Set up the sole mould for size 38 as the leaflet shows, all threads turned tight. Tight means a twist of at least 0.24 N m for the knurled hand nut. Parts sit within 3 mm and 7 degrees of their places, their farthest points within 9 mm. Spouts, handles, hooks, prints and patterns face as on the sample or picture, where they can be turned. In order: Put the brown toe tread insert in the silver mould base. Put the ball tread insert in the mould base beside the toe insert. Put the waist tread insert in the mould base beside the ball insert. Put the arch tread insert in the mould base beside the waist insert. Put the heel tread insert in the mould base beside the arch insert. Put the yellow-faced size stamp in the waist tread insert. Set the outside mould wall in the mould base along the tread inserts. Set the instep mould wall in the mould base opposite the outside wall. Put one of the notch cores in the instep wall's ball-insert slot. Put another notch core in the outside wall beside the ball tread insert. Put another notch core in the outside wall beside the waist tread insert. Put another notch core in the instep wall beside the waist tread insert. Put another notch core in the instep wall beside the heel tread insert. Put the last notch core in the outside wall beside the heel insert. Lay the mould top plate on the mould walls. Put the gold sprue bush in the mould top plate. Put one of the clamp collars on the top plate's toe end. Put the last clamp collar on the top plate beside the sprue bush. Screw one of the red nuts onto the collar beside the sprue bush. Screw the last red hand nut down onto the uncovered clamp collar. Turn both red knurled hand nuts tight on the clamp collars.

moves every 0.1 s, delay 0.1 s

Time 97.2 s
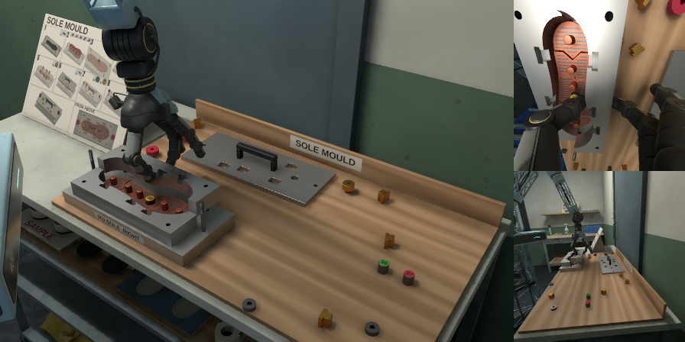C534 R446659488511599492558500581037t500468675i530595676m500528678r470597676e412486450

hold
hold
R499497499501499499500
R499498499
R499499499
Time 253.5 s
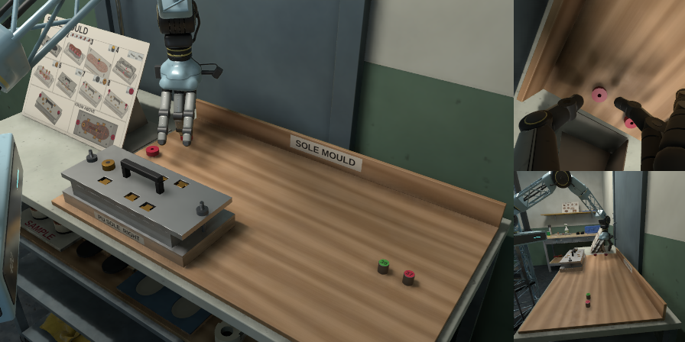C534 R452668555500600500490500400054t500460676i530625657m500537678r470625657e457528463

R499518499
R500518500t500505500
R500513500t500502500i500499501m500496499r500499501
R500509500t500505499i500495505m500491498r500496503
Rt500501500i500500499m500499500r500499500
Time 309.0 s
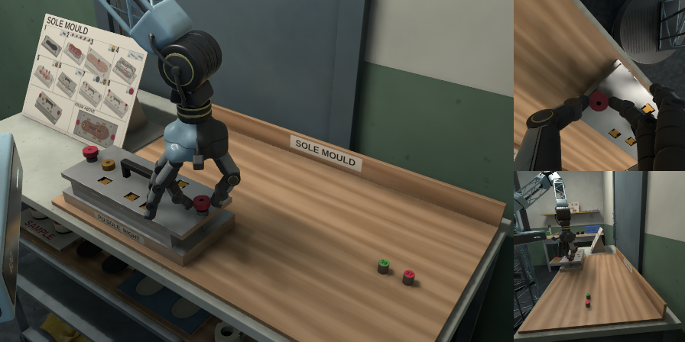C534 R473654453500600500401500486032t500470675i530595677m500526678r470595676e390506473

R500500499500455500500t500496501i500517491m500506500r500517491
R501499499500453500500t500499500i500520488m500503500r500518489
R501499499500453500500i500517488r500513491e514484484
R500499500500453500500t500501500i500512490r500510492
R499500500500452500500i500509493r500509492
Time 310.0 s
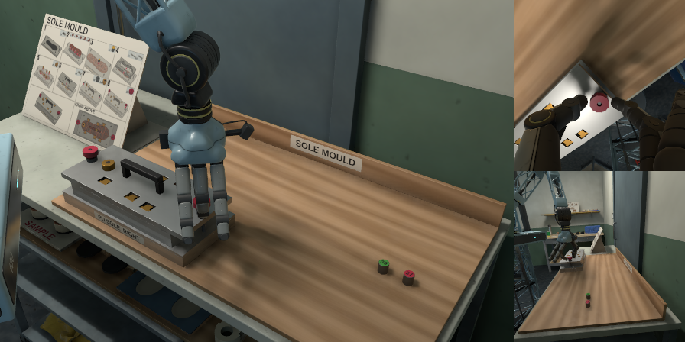C534 R473654452501600500525500403041t500467676i530624657m500531678r470625657e406490456

R500500500500449500500
R501500500500448500500
R501500499500447501500e518491481
R500499500500447501500
R500500501500446500500
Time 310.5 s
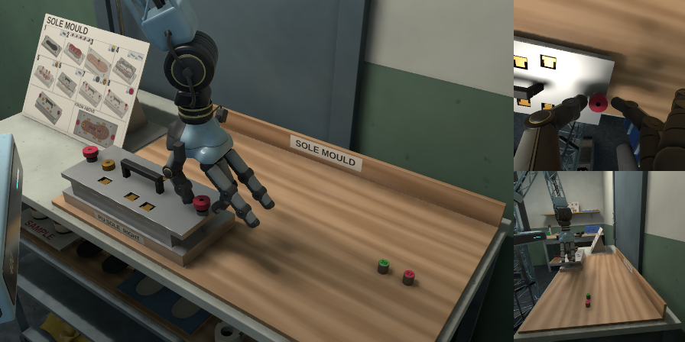C534 R473655452500600500593500463041t500467676i530624657m500531678r470625657e415485446

R500499501500444500500
R500500500500443501500
R500500500500443501500
R500500500501443500500e517495482
R499499500501444500500
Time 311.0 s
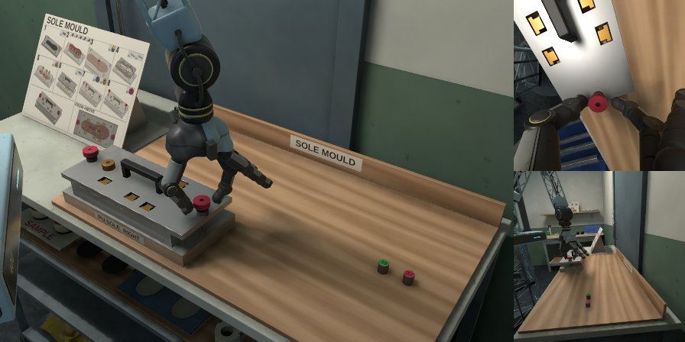C534 R473655453500600500581500559041t500467676i530624657m500531678r470625657e425481435

R499499500500444500500
R500500500500446500500
R500500500500464501500
R500500500500485501500
hold
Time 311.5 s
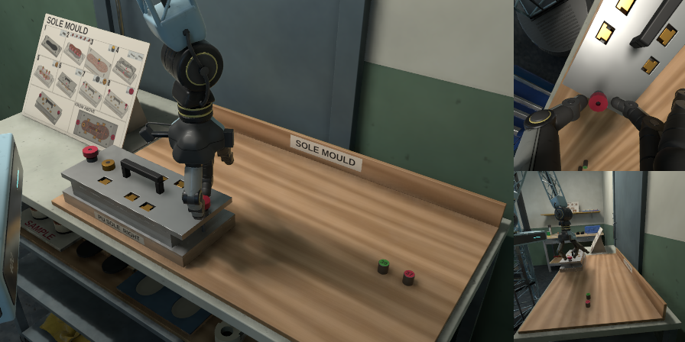C534 R473654453500600500511500599041t500467676i530624657m500531678r470625657e432479427

hold
R500500499
hold
hold
R500501499
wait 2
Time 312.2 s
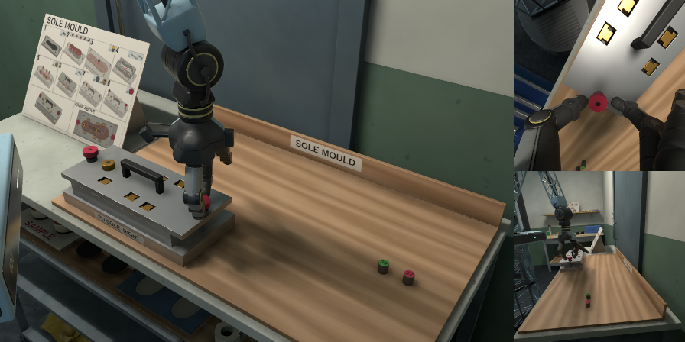C534 R473655453500600500511500599041t500467676i530624657m500531678r470625657e433480427

hold
R500499500500501500500t500503500m500497500
R500499500500503500500t500504500m500496500
R500500500500503499500t500504500m500496500
R500500500500503500500t500504500m500496500
R500500500500505500500t500499500m500496500
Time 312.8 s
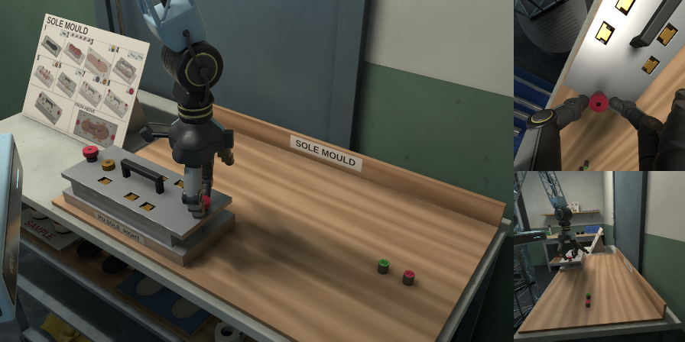C534 R473655453500600500514500599034t500470676i530624657m500527678r470625657e432480427

R500500500500508500500t500499500m500496500
R499500500500515500500m500496500
R500500500500523500500t500509498i500499501m500489497r500498501
R501500499500536500500t500518494i500495504m500476490r500495504
R500500499500547500500t500524491i500492507m500466484r500493506
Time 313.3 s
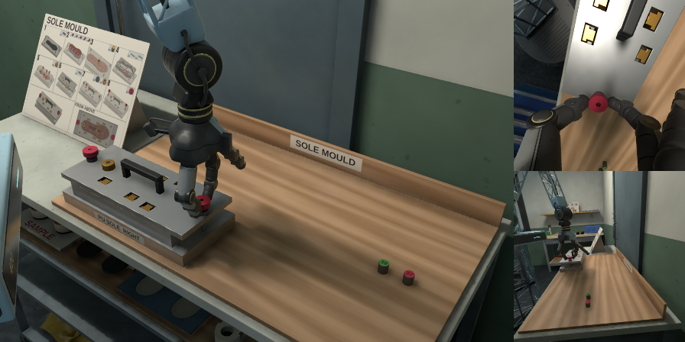C534 R473655453500600500540500592028t500471676i530624658m500523678r470623658e431480429

R500500499500554500500i500493506r500492506e482504519
R500499499500555500500t500523491i500492506m500466484r500492506
R500499500499555500500i500491506r500492506
R500500499499554500500i500493505r500492505
R500499499500554500500i500492505r500492505
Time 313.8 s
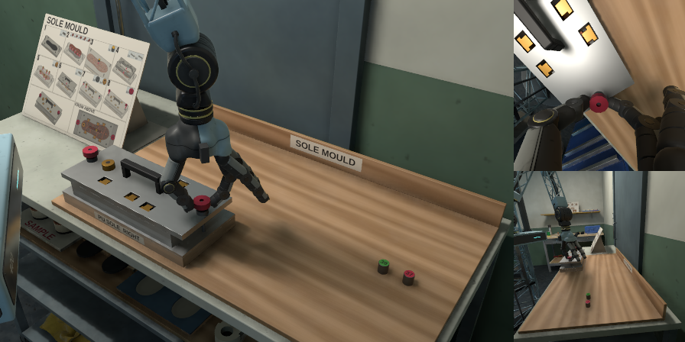C534 R473655453500600500596500529026t500473675i530612667m500523677r470613666e423482438

R500499499500555499500i500492505r500492505
R500500499500555500500i500495503r500492505e479509523
R500499499500554500500i500496502r500492504
R500499499500553500500
R499499499500553500500i500497501r500496502
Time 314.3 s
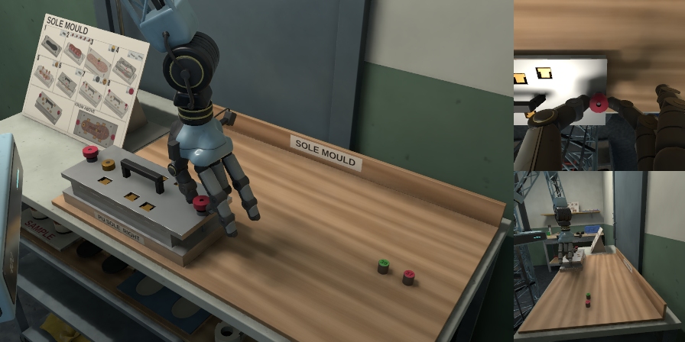C534 R473655452500600501571500430026t500473675i530602673m500522677r470599675e413486448

R499499500499552500500i500497501r500496501e479513523
R499500500500550500500i500496502r500497501
R499499500500549500500i500495502e480515521
R499499500500548500500
R499500500500548500500
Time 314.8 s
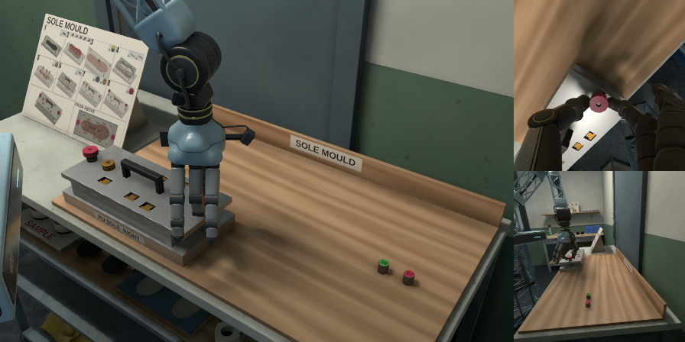C534 R473655452500600500488500401026t500473675i530596676m500523677r470594676e404492459

R499499500500547500500e482515517
R499499500500547500500
R499500501500547500500
R499499500500546500500e485516516
R500499500500546500500
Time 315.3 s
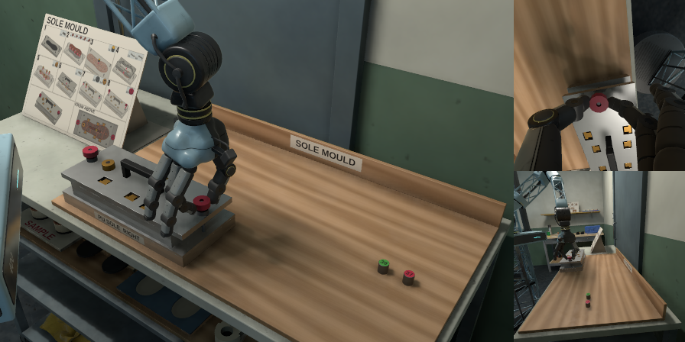C534 R473655452500600500418500443026t500473675i530595676m500523677r470594676e395501468

R499500501500546500500
R500499501500539500500e488514511
R500499500500522500500
hold
hold
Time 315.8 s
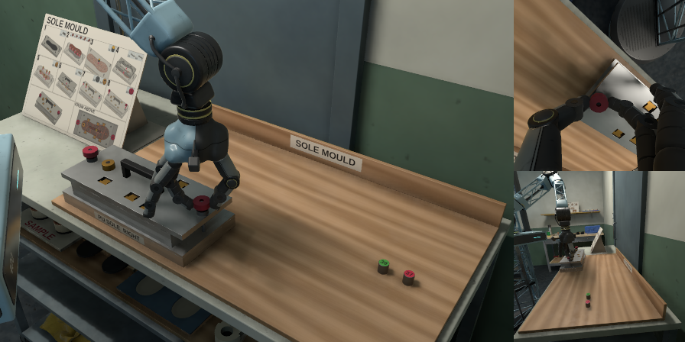C534 R472655452500600500400500500026t500473675i530595676m500522677r470594676e389508474

R500500500500500500500t500519493m500470487
R500500500500501499500t500508498m500487496
Rt500499500m500500501
R500499500500498500500m500501500
R500500500500493500500
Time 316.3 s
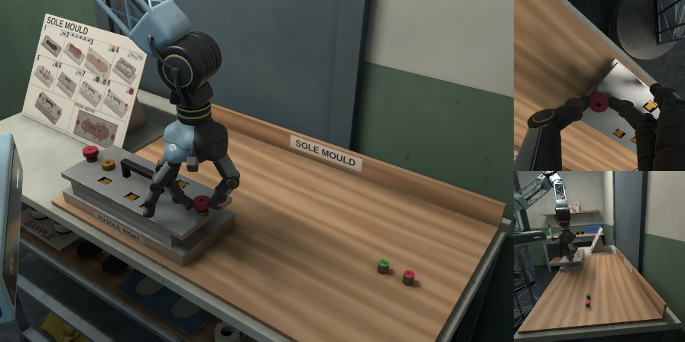C534 R472655452501600500400501501029t500471675i530595676m500524678r470594676e388508474

R500500500500486500500t500500499m500500499
R500500500500473500500t500498500m500501500
R500500499500461500500t500496500m500504500e511487489
R500499499500455500500t500496500
R500499499500455500500t500498500i500502499r500502499
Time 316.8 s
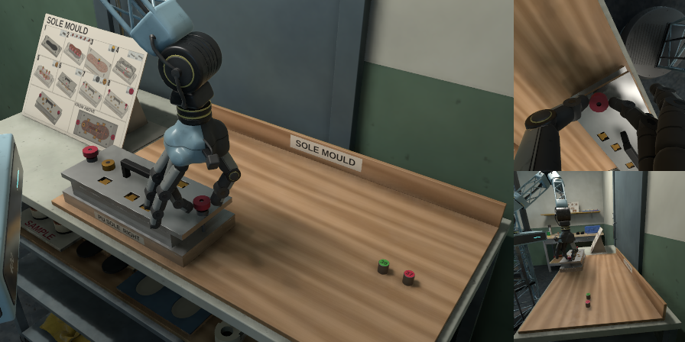C534 R473655452501600500410501457035t500469675i530595676m500527678r470594676e392504471

R500499500500455500500i500515492m500503500r500515492e515484484
R501500500500454500500i500517491r500520489
R500500499500453500500i500516490r500520488e515486484
R501500499500452500500i500515489r500516489
R501500499500451500500i500513490r500510492
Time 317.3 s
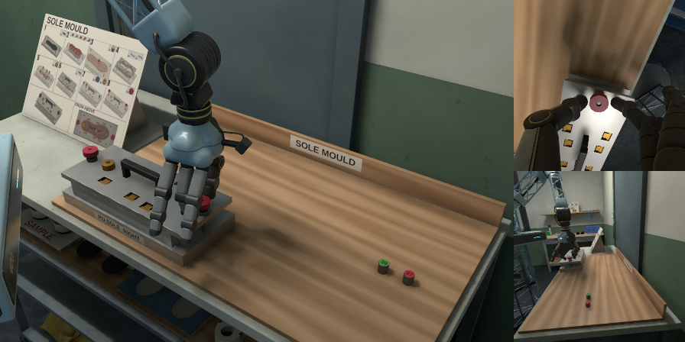C534 R473655452501600500470500405040t500467675i530612666m500531678r470616664e399496463

R500499500500451500500r500506495
R500499500500451501500i500505496r500503497e517487482
R500500500500450501500
R501500501500449500500
R501500500500449500500r500504496
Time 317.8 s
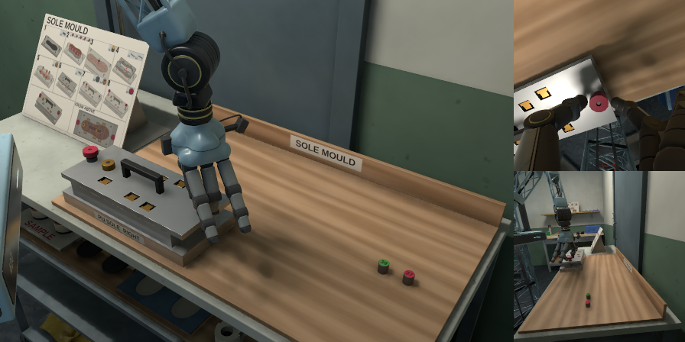C534 R473655452500600500548500412040t500467675i530624657m500531678r470622659e409489453

R500499500500448500500r500505496e517490481
R500500501500447500500
R500500501500445501500r500503497
R500499500500444501500
R500499500501444500500e518493479
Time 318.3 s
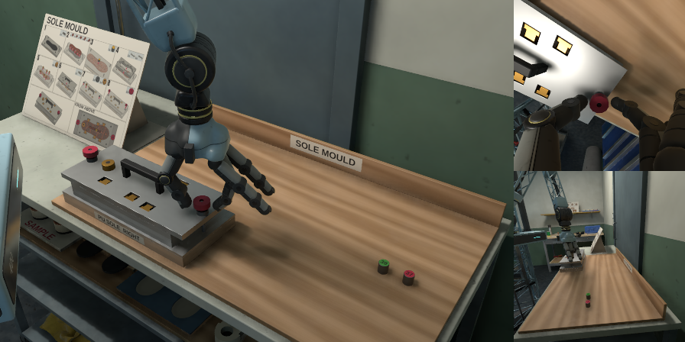C534 R473655453500600499600500498040t500467675i530624657m500531678r470625657e418484443

R499500500501444500500
R500500500500443500500
R500500500500443501500
R500500500500444501500
R499499500500444500500
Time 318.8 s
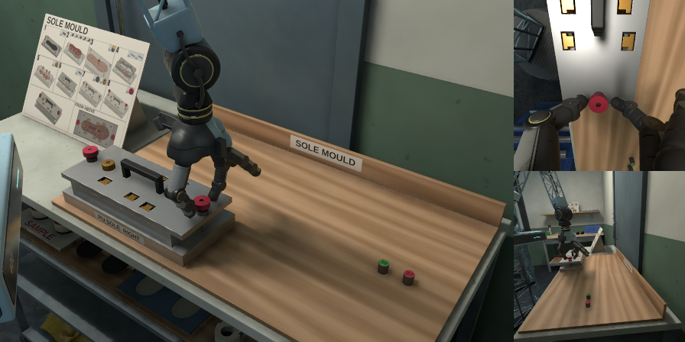C534 R473655453500600500554500584040t500467675i530624657m500531678r470625656e428481433

R500499500500460500500
R500500500500482500500
hold
hold
R500500499500502500500t500499500
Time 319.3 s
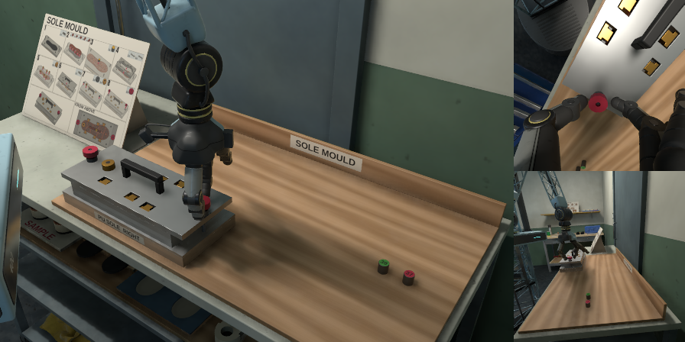C534 R473655453501600500511500599040t500467675i530624657m500531678r470625656e432480428

R500500499500503500500t500503500m500496500
R500500500500503500500m500495500
R500500500500503500500t500504500
R500500500500505500500t500504500m500495500
R500500500500509500500m500495500
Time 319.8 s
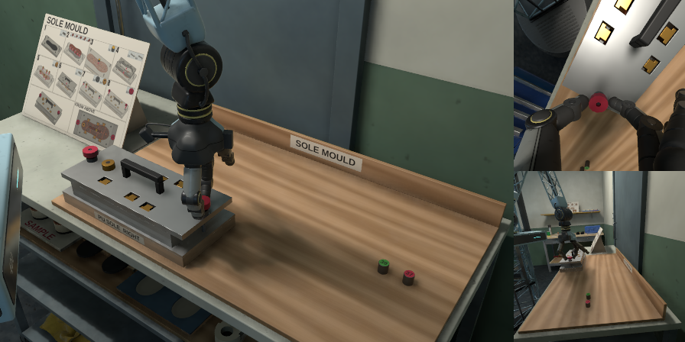C534 R473655453501600500515500599033t500470675i530624657m500526678r470625656e432480428

R500499500500515500500t500498500m500495500
R500500500500523500500t500504499i500499501m500493498r500498502e492501508
R500500500500536500500t500513496i500494505m500480492r500493506
R500500499500547500500t500522492i500493506m500469485r500493506
R500500499500553500500t500523491i500492506m500467484r500492506e484503518
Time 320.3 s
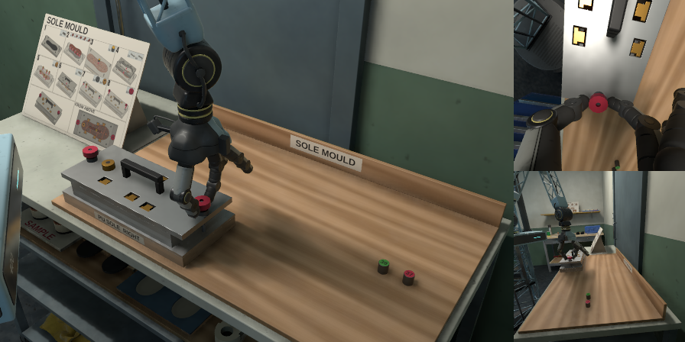C534 R473655453500600500556500583028t500471675i530621660m500523678r470621660e429480431

R500499499500555500500t500523491i500492506m500466484r500492506
R500499499500555500500i500492506r500492506
R500499499500555500500i500492505r500492505e481506520
R500499499500555500500t500522492i500492505r500492505
R500499499500554499500i500492505r500492505
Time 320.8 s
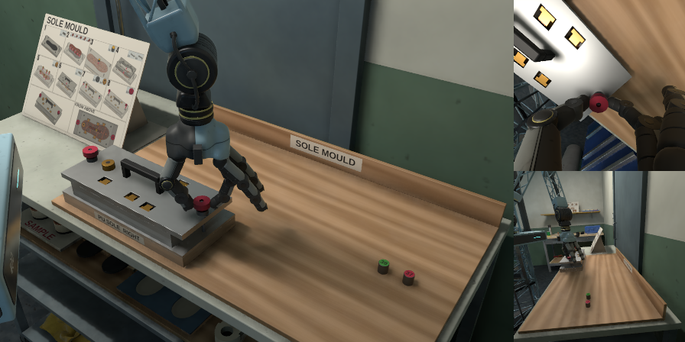C534 R473655453500600500600500500027t500472675i530609669m500523677r470609669e421483440

R500499499499553500500i500492505r500492505
R499499499499552500500i500492505r500492505e478511523
R499499499500552500500
R499499499500552500500e479512521
R499499499500551500500
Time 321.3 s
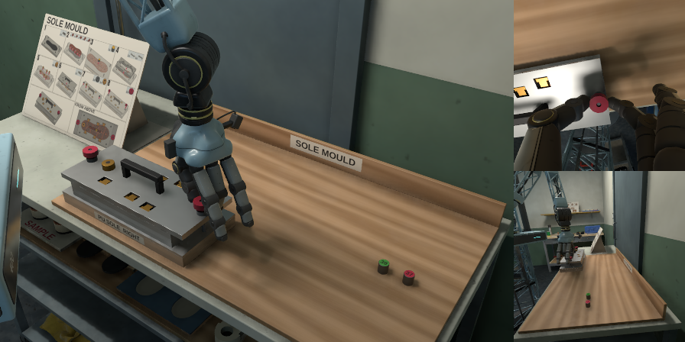C534 R473655452500600500558500419027t500473675i530599675m500523677r470599675e411487451

R499499500500550500500
R499499500500550500500e480514520
R499499500500549500500
R499499500499548500500
R499499500500547500500
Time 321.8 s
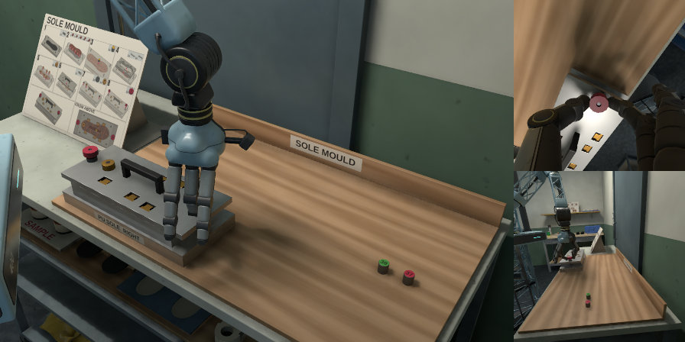C534 R473655452500600500473500404027t500473675i530598676m500523678r470598676e401495461

R499499500500547500500e482516518
R499499500500547500500
R499499501500546500500
R499499501500546500500e485516514
R499499500500545500500
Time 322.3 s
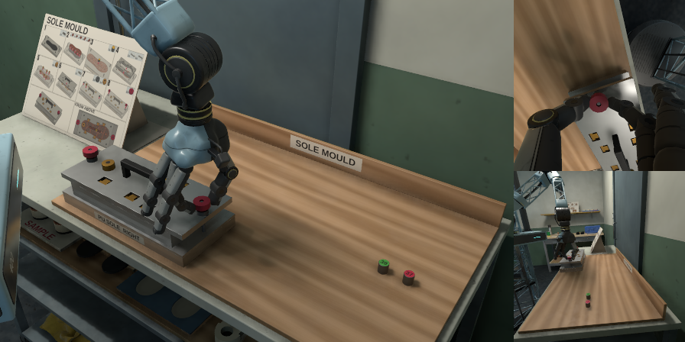C534 R473655452500600500411500455027t500473675i530598676m500523678r470598676e393503470

R500499501500540500500
R500499500500524500500
R500499500
hold
hold
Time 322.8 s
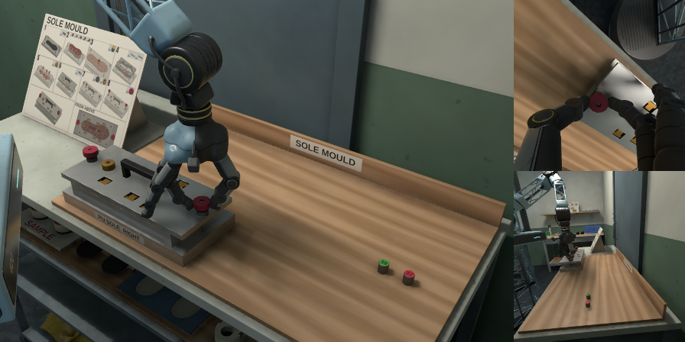C534 R472655452500600500400500500027t500473675i530598676m500523677r470598676e389508475

R500500500500501500500t500515495m500477491
Rt500503499m500494498
R500499500500500500500t500499500m500500501
R500499500500497500500m500501500
R500500500500493500500t500499500e499500500
R500500500500486500500m500500499
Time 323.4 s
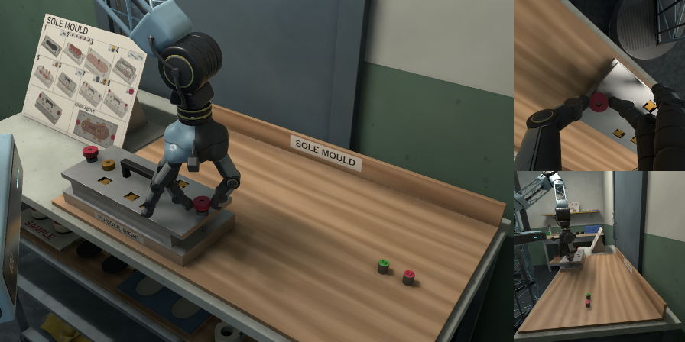C534 R472655452500600500400500499031t500471675i530598676m500525678r470598676e389508474

R500500500500473500500t500497500m500503500
R500499499500461500500t500496500m500503500e511485489
R500499498500455500500i500502499m500503500r500502499
R500500499500454500500i500514492m500503500r500514492
R500500500500453500500t500500501i500519488m500503500r500515491e514485484
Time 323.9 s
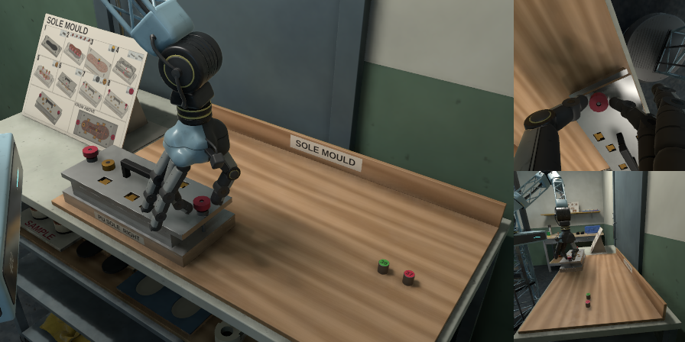C534 R472655452500600500410500457037t500468675i530598676m500528678r470598676e393503471

R501500500500453500500i500517488r500513491
R500499500500454500500i500512490r500509493
R500499500500453500500i500509492r500510492e516485483
R501500499500452500500r500510492
R500500499500452500500i500504497r500507494
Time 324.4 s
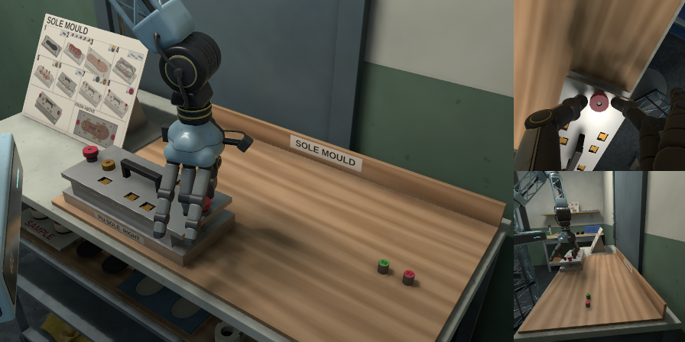C534 R473655452500600500471500404041t500467676i530619662m500531678r470616664e401495462

R501500500500451500500e518487481
R500499500500450500500
R500500500500449500500r500501499
R500500500500449501500e519489480
R501500500500449501500
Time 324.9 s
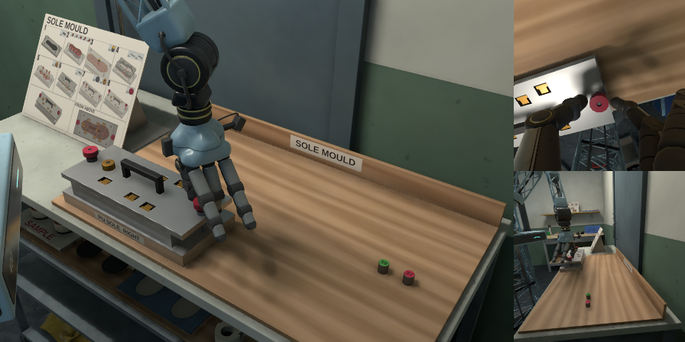C534 R473655452501600500563499422040t500467676i530625657m500531678r470624657e410488452

R500499501500448500500
R500499500500446500500e518491479
R500500499500445501500
R500500500500445501500
R500500501501445500500
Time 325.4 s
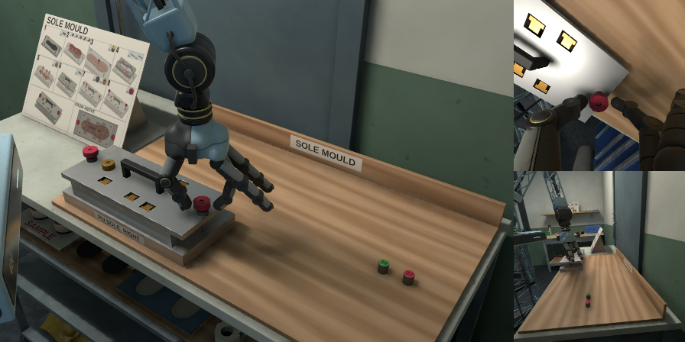C534 R473655452501600500600499496041t500467676i530625657m500531678r470624657e420483442

R500499501501445500500e517494482
R499500500500445500500
R499500500500444500500
R499500500500448501500
R500499499500467501500
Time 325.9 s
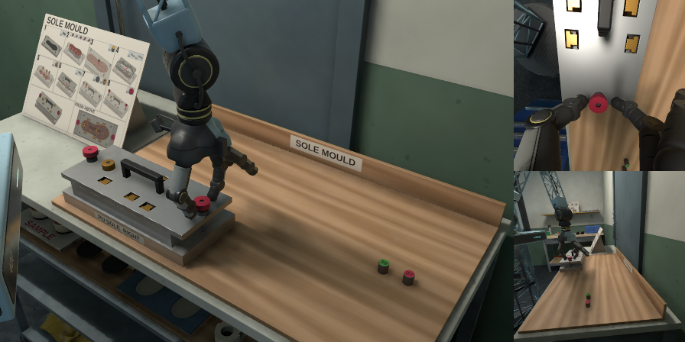C534 R473655453501600500549499587041t500467676i530625657m500531678r470625657e429480432

hold
R500500501500499500500
hold
hold
hold
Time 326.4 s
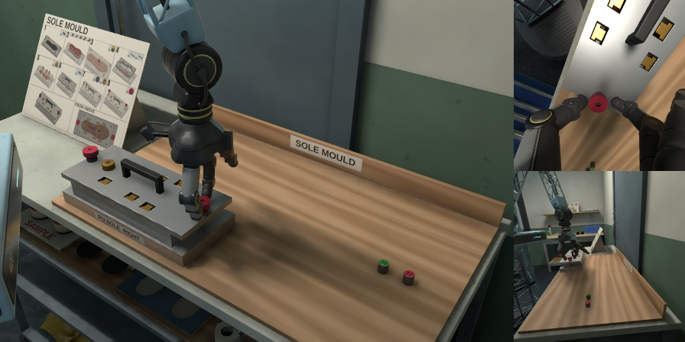C534 R473655453500600500521500598040t500467676i530625657m500531678r470625657e431480429

hold
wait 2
R500500500500501500500t500504500m500497500
R500500500500503500500t500506500m500495500
R500500500500503500500t500506500m500495500
R500500500500503500500t500501500m500495500
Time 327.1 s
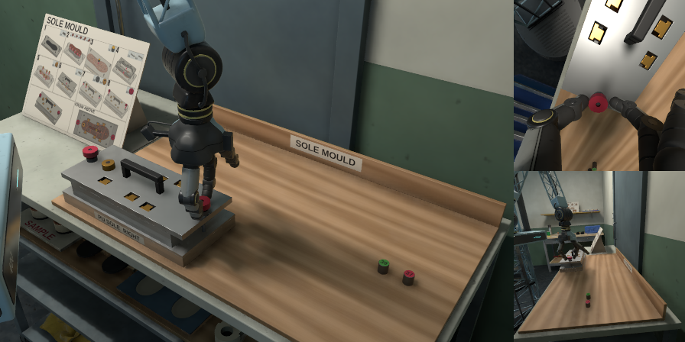C534 R473655453500600500523500597036t500470676i530625657m500529678r470625657e431480429

R500500500500505500500m500495500
R500500500500508500500t500500499m500495500
R500500500500515500500t500503499m500499500
R500500500500523500500t500512496i500498502m500487495r500497503
R500500500500537500500t500521493i500495505m500474489r500493506e486503513
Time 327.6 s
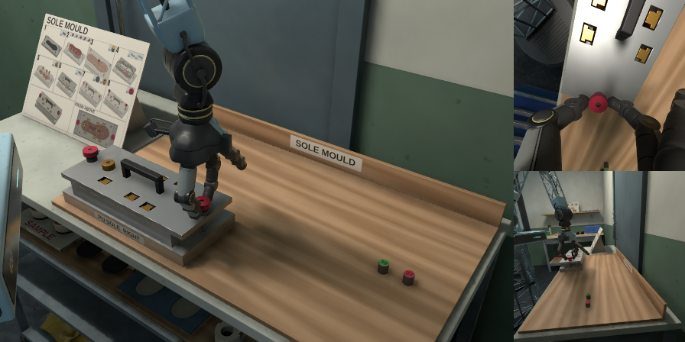C534 R473655453500600500536500593031t500470676i530625657m500524678r470625657e430480430

R501500499500550500500t500526490i500491507m500465483r500493506
R501499500500558499500t500524491i500492507m500466484r500492506
R501499500500559499500t500524491i500492506r500492506
R500499500500558500500i500492506m500466484r500492506
R500499499500556500500i500492505r500492505e479508523
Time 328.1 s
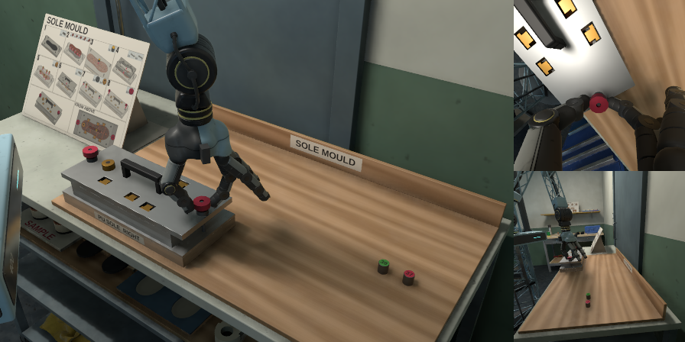C534 R473655453501600500597499523026t500473676i530613666m500523678r470613666e422482438

R500499499500555500500i500493505r500492505
R500499499499554500500i500494504r500492505
R500499499500553500500r500492505
R499499499500552500500i500500499r500494503
R499499499500551500500i500501499r500497501e479512521
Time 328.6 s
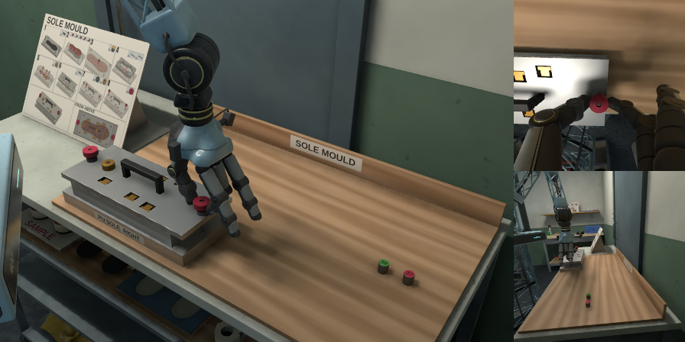C534 R473655452501600500574500433026t500473676i530604673m500523678r470601674e413487449

R499499500499550500500i500499500m500465483r500498501
R499499500499549500500i500495503r500497501
R499499500500548500500
R499499500500548500500e482514518
R499499500500548500500r500498501
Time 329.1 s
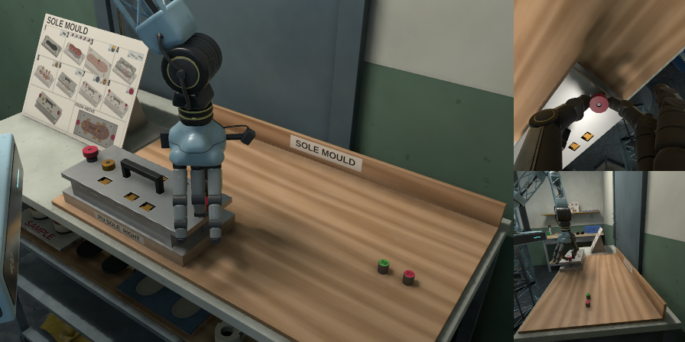C534 R473655452500600500495500400026t500474676i530601674m500523678r470596676e403494460

R499499500500548500500e481516519
R499499500500547500500
R499499501500546500500
R499499501500546500500
R499499501500546500500e484516515
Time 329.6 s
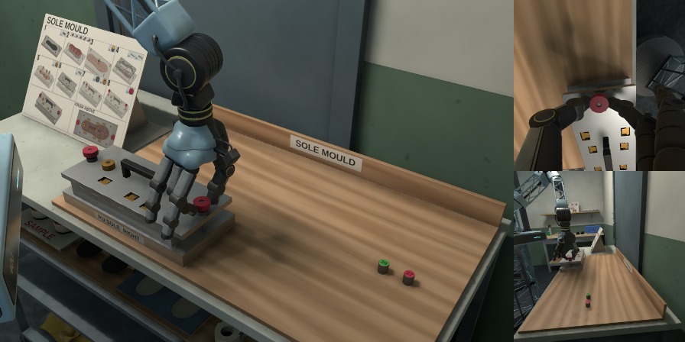C534 R473655452500600500427500432026t500474676i530600675m500523678r470595676e395502469

R499499501500545500500
R499499501500543500500
R499499501500529500500
hold
hold
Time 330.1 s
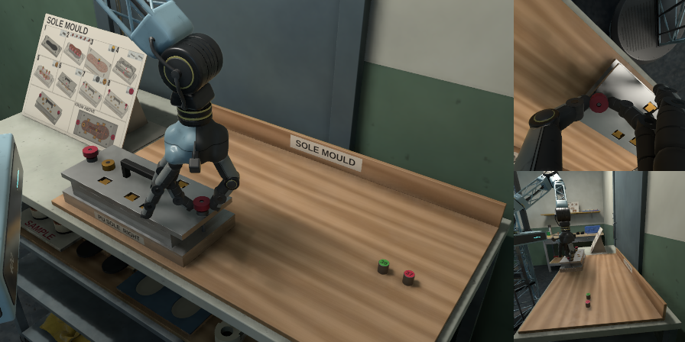C534 R472655452500600500400500500026t500473676i530600675m500523678r470595677e389509475

hold
R499499501500500500500t500513495m500480492
R499500501500501500500t500501500m500498500e497503502
R499500501500500500500t500499500m500501500
R500499501500497500500
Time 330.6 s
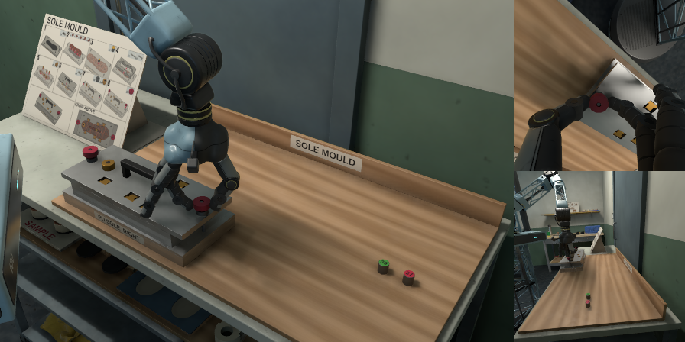C534 R472655452500600500400500501029t500472676i530600675m500524678r470595677e388510476

R500499501500492500500t500500499
R500500500500486500500t500500499m500500499
R500500499500473500500t500496500m500504500
R500500499500462500500t500494500i500512493m500507500r500515492e511486489
R500499499500456500500i500518488m500506500r500517491
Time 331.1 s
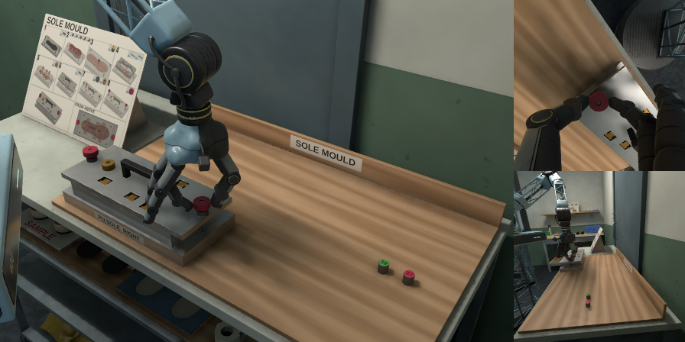C534 R472655453501600500404501473035t500469676i530600675m500527678r470595676e389507474

R500499499500455500500t500498500i500516489m500503500r500517490e513485487
R500500499500454500500i500509492r500515489
R501500499500454500500t500501500r500512490
R500500500500453500500i500505496r500510492e515485483
R500499499500453500500i500506495
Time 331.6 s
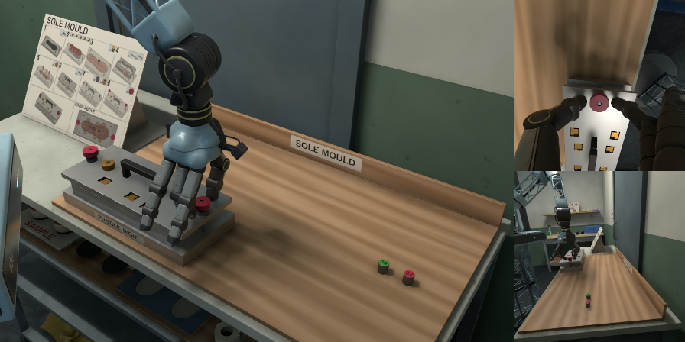C534 R473655452501600500454500411042t500466676i530615665m500531678r470620660e397499466

R500499500500453500500i500505496
R501499500500453500500i500505496e517486483
R501500499500452500500i500505496
R501500500500451500500i500505496
R501500500500449500500
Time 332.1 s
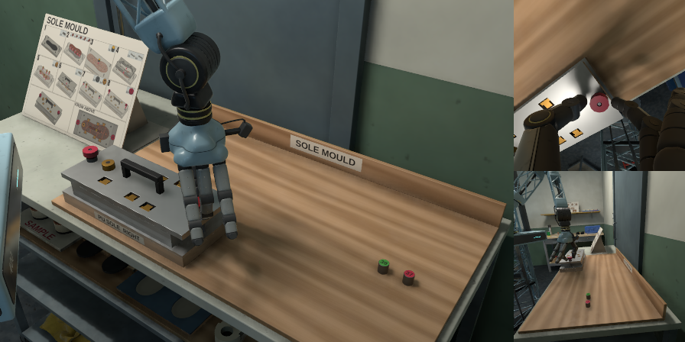C534 R473655452501600500537500407042t500466676i530622660m500531678r470625657e405491457

R501500500500448501500i500502498e518489481
R500500500500447501500i500502498
R500500500500447500500
R500499500500446500500i500503497
R500499500500446500500
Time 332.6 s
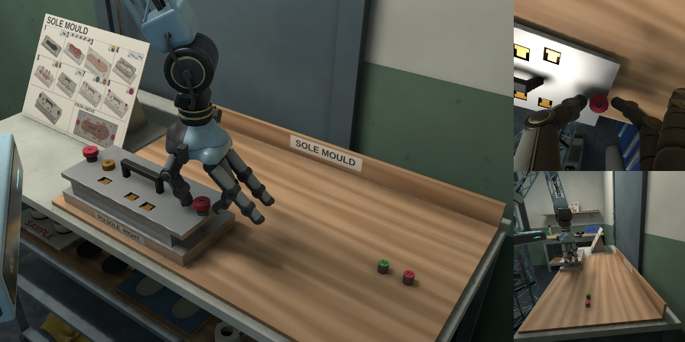C534 R473655453501600500597499475042t500466676i530622659m500531678r470625657e415485447

R500499501500446500500e517493481
R500500500500446500500
R500500500500446501500
R500500500500447501500
R500500500500447501500i500504496e516496483
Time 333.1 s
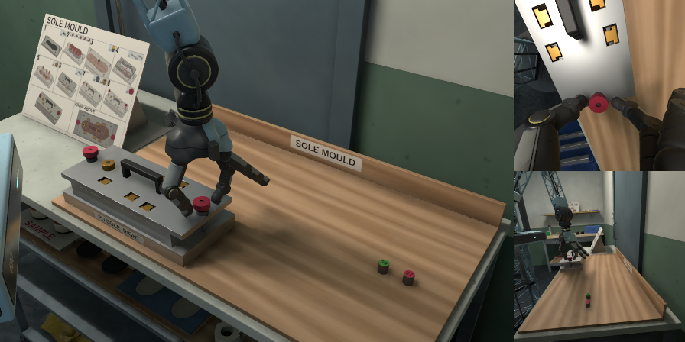C534 R473655453501600500575500566042t500466676i530622659m500531678r470625657e424482437

R499500500501454500500
R500499500501474500500
R500499500500492500500
R500500500
hold
